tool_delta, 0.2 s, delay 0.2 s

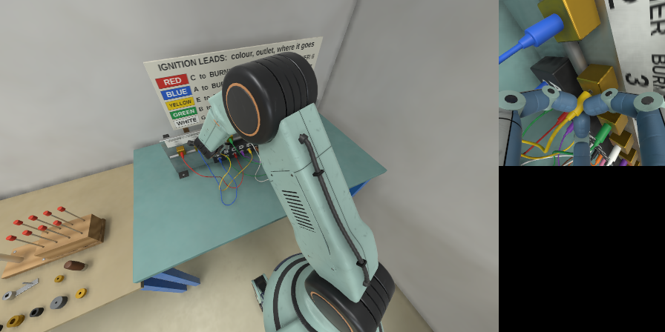R -160 560 567, -11 71 70, 58 -52 62, 10, tips 0 -14 131, 8 6 130, -12 7 131. Base. Camera 1547, 0 78 62, 100 0 0

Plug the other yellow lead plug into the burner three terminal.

R503501503499501500490t500502499i499499500m503498498 B500500500
